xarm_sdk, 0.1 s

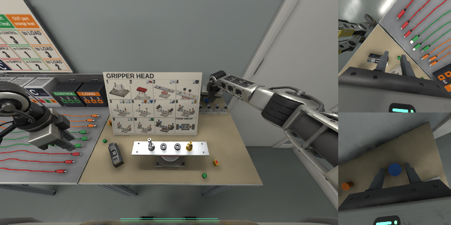R 654 -243 872, 33 -7 -94, -19 -98 0, 55. L 301 350 990, 0 0 -100, 84 54 0, 34. Base. Head 0 49. Camera 118 0 1360, 66 0 -75, 0 -100 0
right.set_servo_cartesian([654.3, -242.5, 871.6, 180.0, -20.0, -11.0])
right.set_gripper_position(423)
left.set_servo_cartesian([300.9, 349.9, 989.7, 179.8, 0.3, 122.9])
left.set_gripper_position(263)
base.move(0.0, 0.0, 0.0)
head.move(0.0, 48.8)

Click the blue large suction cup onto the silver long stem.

right.set_gripper_position(114)
left.set_servo_cartesian([301.1, 349.7, 989.7, 179.8, 0.3, 122.9])
head.move(0.0, 48.7)
